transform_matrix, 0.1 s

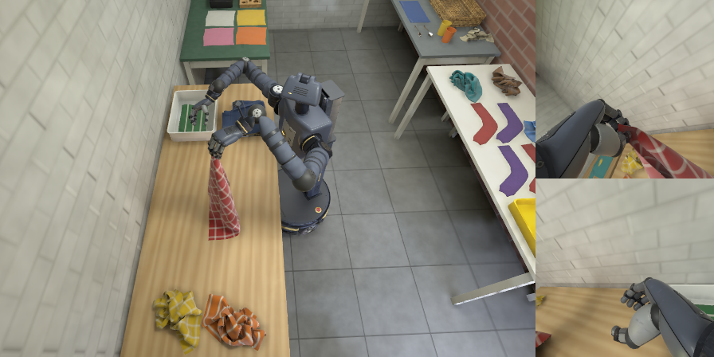R 530 -255 262, 34 71 -62, 90 -43 0, 43, tips 15 18 124, 21 76 126, 4 76 125, -13 76 122, -28 79 109. L 554 175 523, 52 7 -85, -85 -11 -52, 0, tips 16 -47 121, 22 -59 126, 4 -54 124, -12 -51 122, -28 -53 109. Base. Camera 660 885 1423, -23 -48 -85, -90 44 -1
right matrix: 0.266 0.903 0.337 0.530 0.557 -0.429 0.711 -0.255 0.787 -0.001 -0.617 0.262; gripper: 0.043; thumb: 0.015 0.018 0.124; index: 0.021 0.076 0.126; middle: 0.004 0.076 0.125; ring: -0.013 0.076 0.122; little: -0.028 0.079 0.109
left matrix: 0.129 -0.847 0.515 0.554 -0.992 -0.110 0.066 0.175 0.001 -0.519 -0.855 0.523; gripper: 0.000; thumb: 0.016 -0.047 0.121; index: 0.022 -0.059 0.126; middle: 0.004 -0.054 0.124; ring: -0.012 -0.051 0.122; little: -0.028 -0.053 0.109
base: 0.000 0.000 0.000

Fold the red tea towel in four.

right matrix: 0.265 0.904 0.337 0.530 0.557 -0.429 0.712 -0.255 0.787 -0.001 -0.617 0.262; gripper: 0.044; little: -0.027 0.079 0.109
left matrix: 0.091 -0.835 0.542 0.553 -0.996 -0.077 0.047 0.141 0.002 -0.544 -0.839 0.541; thumb: 0.018 -0.067 0.110; index: 0.020 -0.040 0.118; middle: 0.004 -0.049 0.121
